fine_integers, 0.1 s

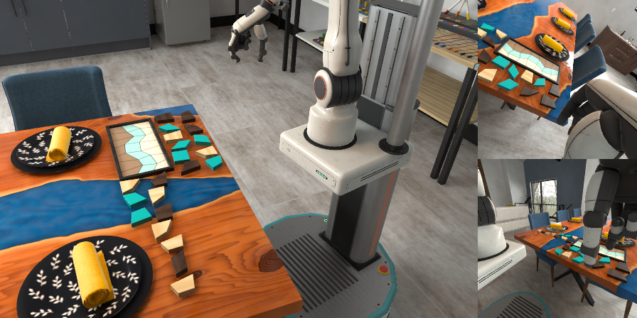R 77 -459 247, -3 3 -100, 92 -40 -4, 44, tips 22 19 176, 22 107 170, 9 62 106, -14 57 94, -30 56 85. Base. Camera 897 762 798, -44 -69 -57, -84 54 0
7726,-45852,24743,-25971,-16998,156,4419,2164,1915,17599,2154,10736,17011,854,6193,10557,-1416,5723,9364,-3013,5556,8482,0,0,0

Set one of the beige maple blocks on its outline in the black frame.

10961,-45740,22954,-27248,-14928,395,3129,2166,2875,16067,2363,9690,15690,856,6193,10545,-1425,5747,9360,-2963,5601,8517,-2,16,1
